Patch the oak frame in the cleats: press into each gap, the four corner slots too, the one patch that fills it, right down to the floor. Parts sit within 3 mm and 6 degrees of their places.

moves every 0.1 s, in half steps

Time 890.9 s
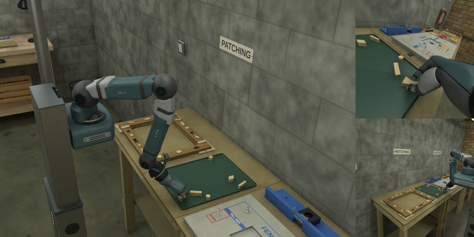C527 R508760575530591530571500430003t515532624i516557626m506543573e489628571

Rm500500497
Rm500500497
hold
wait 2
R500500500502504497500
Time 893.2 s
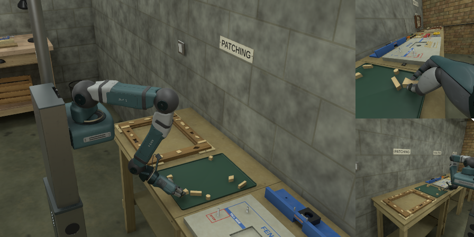C527 R507755575565566536549500413003t515532624i516557626m506544569e491642570

R504484515500496500500
R508472535500490500500
R511472564500480500500
R512484591499474502500
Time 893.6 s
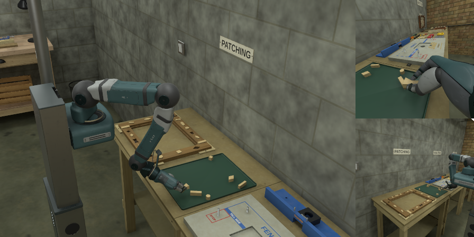C527 R508751581563566541555500416003t515532624i516557626m506544569e492637576

R511492610499468502500
R505498618499466502500
R498498623499464502500
R490500622499464502500
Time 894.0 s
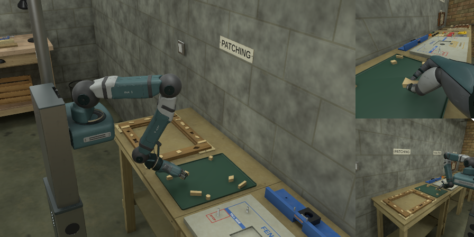C527 R509750605550568554573500432003t515532624i516557626m506544569e493635595

R484500621500464500500
R477500620500464500500
R468500619499464502500
R459498618499464502500
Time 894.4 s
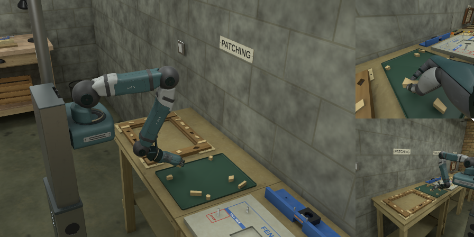C527 R504750629535568564588500452003t515532624i516557626m506544569e490635616

R453498613499464502500
R447498612499464502500
R439500609499464502500
R432500604500464500500
